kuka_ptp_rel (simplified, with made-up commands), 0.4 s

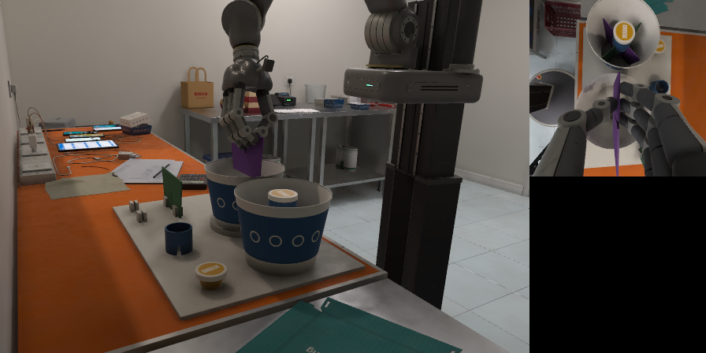R joints -15 29 -4 120 35 39 -50, 515 197 226, 2 37 -93, 98 20 10, 0, tips 0 -12 175, 30 10 177, 0 9 178, -30 9 178. Torso joints 946. Base. Camera 759 1104 398, -28 -92 -27, -96 29 3

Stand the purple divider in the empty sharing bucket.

PTP_REL {A1 4.37, A2 8.51, A3 5.08, A4 -0.88, A5 8.75, A6 -8.50, A7 -6.29}
